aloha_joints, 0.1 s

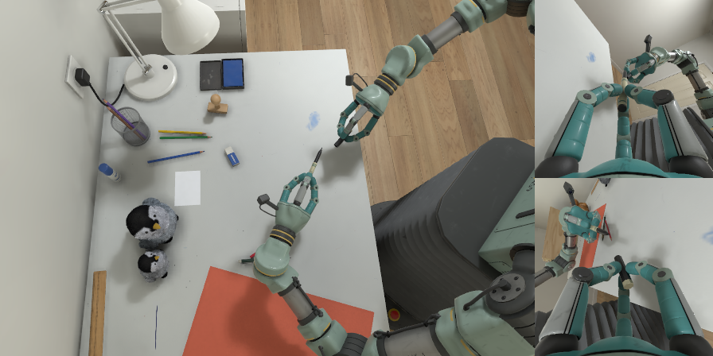R joints 93 30 -128 98 10 23 -126, 485 23 114, 1 88 -47, 0 -47 -88, 10, tips 0 -13 146, 10 6 146, -12 7 147. L joints 12 42 -11 95 -77 74 -98, 478 198 128, 30 -95 -9, 2 -8 100, 7, tips 0 10 146, 9 -6 147, -11 -7 146. Torso joints 307. Camera 391 480 962, 19 -24 -95, -75 -66 2
[0.216, 0.732, -0.185, 1.660, -1.348, 1.286, -1.712, 0.05, 0.000, 0.010, 0.146, 0.009, -0.006, 0.147, -0.011, -0.007, 0.146, 1.630, 0.532, -2.233, 1.717, 0.170, 0.407, -2.200, 0.07, 0.000, -0.013, 0.146, 0.010, 0.006, 0.146, -0.012, 0.007, 0.147, 0.307]

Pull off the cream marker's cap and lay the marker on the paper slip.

[0.197, 0.754, -0.143, 1.688, -1.428, 1.115, -1.532, 0.00, -0.001, 0.006, 0.144, 0.001, -0.002, 0.142, -0.001, -0.004, 0.141, 1.524, 0.528, -2.120, 1.771, 0.292, 0.091, -2.127, 0.00, 0.000, -0.009, 0.145, 0.005, 0.006, 0.144, -0.004, 0.003, 0.143, 0.307]
